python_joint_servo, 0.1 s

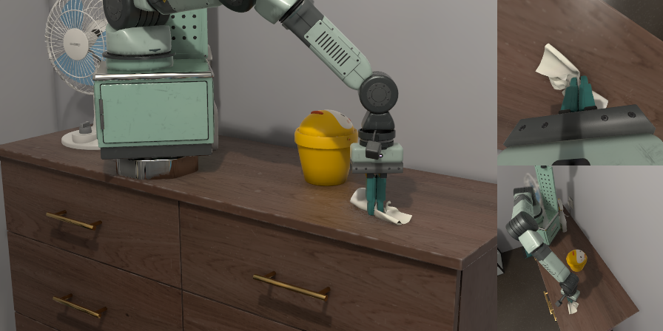R joints -31 75 32 72 131 -45 87, 394 412 14, 4 0 -100, -15 -99 -1, 6. Camera 1851 3 511, -96 11 -27, 12 99 -1
arm.servo_j([-0.547, 1.310, 0.560, 1.254, 2.286, -0.791, 1.517])
arm.gripper.move(0.006)

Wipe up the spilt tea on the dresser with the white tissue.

arm.servo_j([-0.597, 1.273, 0.539, 1.360, 2.269, -0.736, 1.626])
arm.gripper.move(0.002)
